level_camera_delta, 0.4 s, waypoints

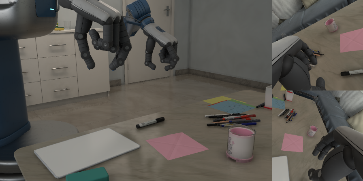R -89 107 697, 0 99 11, 100 1 -2, 40, tips 22 34 177, 33 97 178, 8 94 178, -14 57 94, -30 56 84. L 99 208 1088, 0 100 0, -82 -1 58, 27, tips 23 -31 157, 24 -97 156, 9 -62 105, -14 -56 94, -30 -55 85. Camera 898, -1 26 97, 100 2 0

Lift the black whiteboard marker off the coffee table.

R504504504504493500488t500508499i500494499m500496499r500500500l501500500 L453578467499518500491t501498497i500503500m500500501r500499500l500500499
